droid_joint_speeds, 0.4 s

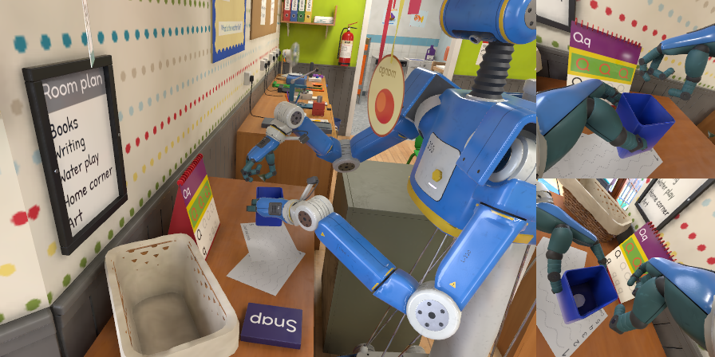R joints 29 34 -12 113 46 -90 5, 565 -167 181, 0 0 -100, 85 53 0, 28, tips 16 17 107, 16 77 108, 7 43 74. L joints 17 14 -33 107 30 -46 64, 531 -100 132, 0 -87 -50, -100 0 0, 76, tips 16 -1 125, 21 -92 127, 4 -91 126. Torso joints 647. Base. Camera 565 832 642, -2 -91 -41, -100 0 6

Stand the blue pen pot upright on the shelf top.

[0.06, 0.00, 0.04, -0.59, -0.27, 0.33, 0.04, 0.71, 0.000, 0.000, 0.000, 0.000, 0.000, 0.000, 0.000, 0.000, 0.000, 0.00, 0.00, 0.00, 0.00, 0.00, 0.00, 0.00, 0.37, -0.004, -0.001, 0.001, 0.000, 0.000, 0.000, -0.002, 0.003, 0.000, 0.000, 0.000, 0.000, 0.000]
